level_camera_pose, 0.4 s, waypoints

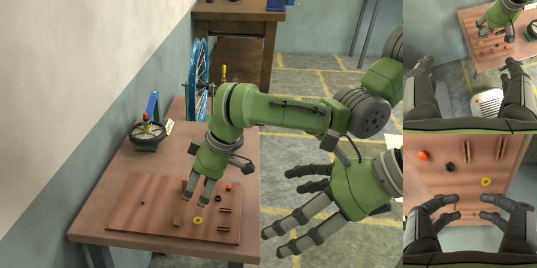R -18 504 508, -32 94 8, -21 2 -98, 33, tips 18 -25 131, 18 24 131, -18 25 131, -18 -25 131. L 137 376 338, -65 70 28, 44 5 90, 126, tips 18 74 147, 18 -74 147, -18 -74 147, -18 74 147. Base. Camera 1333, -1 56 83, 100 1 0
R496626377468594508479502402033t500500500i500500500m500500500r500500500 L534594334435570528544505590126t500500500i500500500m500500500r500500500 B500500500

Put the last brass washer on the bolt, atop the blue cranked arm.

R493633368467594501496500400033
